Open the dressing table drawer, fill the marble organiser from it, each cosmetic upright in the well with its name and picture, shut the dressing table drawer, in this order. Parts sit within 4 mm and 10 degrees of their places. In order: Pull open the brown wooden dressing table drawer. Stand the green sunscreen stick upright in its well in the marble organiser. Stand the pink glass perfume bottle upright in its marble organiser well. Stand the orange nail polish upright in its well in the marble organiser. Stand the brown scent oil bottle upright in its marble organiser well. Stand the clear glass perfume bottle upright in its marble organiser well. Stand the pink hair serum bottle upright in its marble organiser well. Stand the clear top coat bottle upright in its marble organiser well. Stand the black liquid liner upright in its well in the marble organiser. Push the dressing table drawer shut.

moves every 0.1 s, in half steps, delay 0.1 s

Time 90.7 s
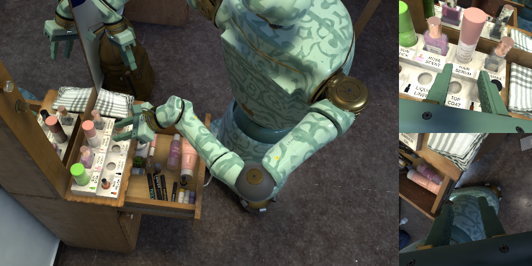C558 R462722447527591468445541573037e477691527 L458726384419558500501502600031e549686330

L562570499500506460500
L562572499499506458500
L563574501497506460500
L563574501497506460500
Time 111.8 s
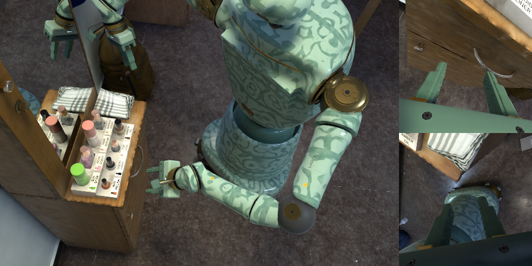C558 R462722447527591468445541573037e477691527 L483761362435572524498466594054e575697315

L536478498
L517488500
hold
hold
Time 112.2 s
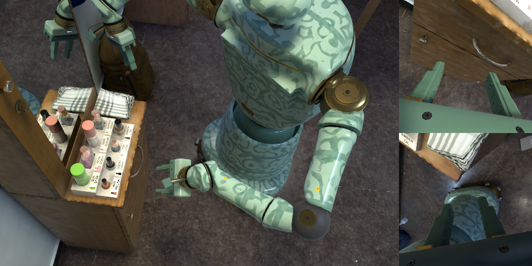C558 R462722447527591468445541573037e477691527 L489757361435572525498466594060e582694311

L501500502
hold
hold
hold
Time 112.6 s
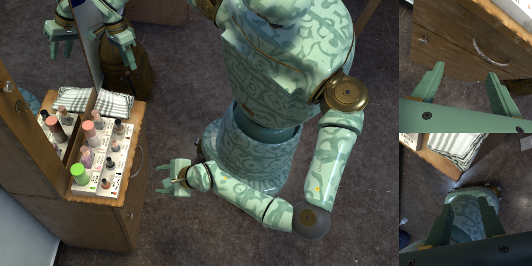C558 R462722447527591468445541573037e477691527 L489757361436572525498466594060e582694311

hold
hold
hold
hold
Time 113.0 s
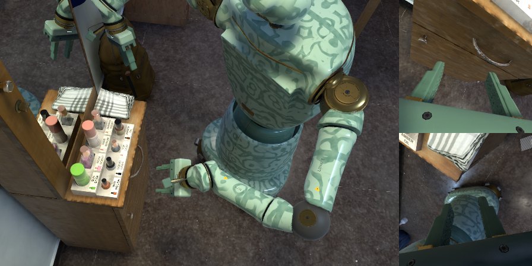C558 R462722447527591468445541573037e477691527 L489757361436572525498466594060e582694311

done
